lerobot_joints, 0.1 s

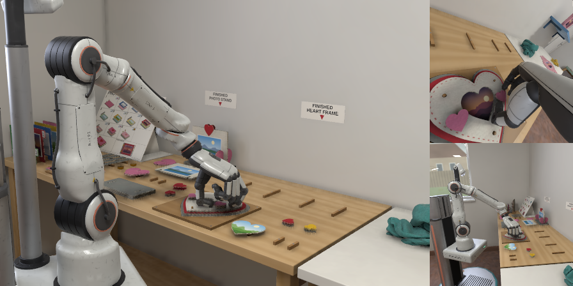R joints -33 -9 133 -64 55 80, 481 139 800, 3 -2 -100, 87 -49 3, 25, tips 24 34 155, 24 99 157, 9 62 105, -14 57 94, -30 55 84. Torso joints 313. Base. Camera -134 -1130 1310, 41 89 -21, 91 -42 1
{"j1.pos": -33.4, "j2.pos": -8.8, "j3.pos": 133.5, "j4.pos": -64.2, "j5.pos": 55.2, "j6.pos": 80.0, "grip.pos": 18, "thumb_x.pos": 23.6, "thumb_y.pos": 34.0, "thumb_z.pos": 154.5, "index_x.pos": 23.9, "index_y.pos": 99.0, "index_z.pos": 156.7, "middle_x.pos": 9.1, "middle_y.pos": 62.1, "middle_z.pos": 105.3, "ring_x.pos": -13.8, "ring_y.pos": 57.1, "ring_z.pos": 93.6, "little_x.pos": -30.0, "little_y.pos": 55.2, "little_z.pos": 84.4, "t1.pos": 312.9, "forward.pos": 0.0, "left.pos": 0.0, "turn_left.pos": 0.0}

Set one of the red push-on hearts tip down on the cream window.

{"j1.pos": -32.2, "j2.pos": -10.3, "j3.pos": 132.2, "j4.pos": -62.6, "j5.pos": 56.2, "j6.pos": 75.5, "grip.pos": 21, "thumb_x.pos": 22.6, "thumb_y.pos": 32.0, "thumb_z.pos": 154.5, "index_x.pos": 22.8, "index_y.pos": 101.0, "index_z.pos": 156.7, "middle_x.pos": 9.1, "middle_y.pos": 62.1, "middle_z.pos": 105.4, "ring_x.pos": -13.9, "ring_y.pos": 57.1, "ring_z.pos": 93.8, "little_x.pos": -29.6, "little_y.pos": 55.2, "little_z.pos": 84.4, "t1.pos": 312.9, "forward.pos": 0.0, "left.pos": 0.0, "turn_left.pos": 0.0}
